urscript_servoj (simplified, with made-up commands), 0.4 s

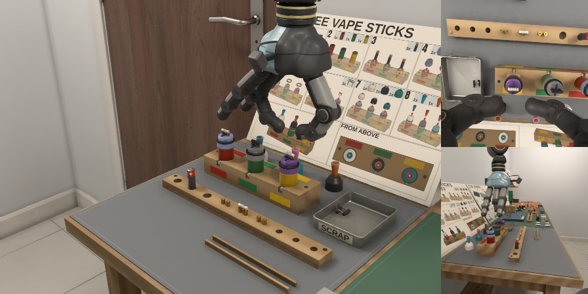R joints 14 38 34 106 -28 46 -62, 681 134 128, -3 0 -100, -13 99 0, 26, tips 0 -26 157, 30 124 158, 0 24 160, -30 125 157. Torso joints 499. Camera 145 -393 448, 54 73 -42, 79 -61 -3
servoj([0.2420, 0.6704, 0.5996, 1.8496, -0.4945, 0.8079, -1.0813])
rq_move(211)
set_thumb([0.000, -0.026, 0.157])
set_index([0.030, 0.124, 0.158])
set_middle([0.000, 0.024, 0.160])
set_ring([-0.030, 0.125, 0.157])
set_torso([0.499])

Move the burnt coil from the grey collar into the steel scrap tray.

servoj([0.2465, 0.6392, 0.6025, 1.8731, -0.4985, 0.7817, -1.0730])
set_thumb([0.000, -0.026, 0.158])
set_ring([-0.030, 0.124, 0.158])
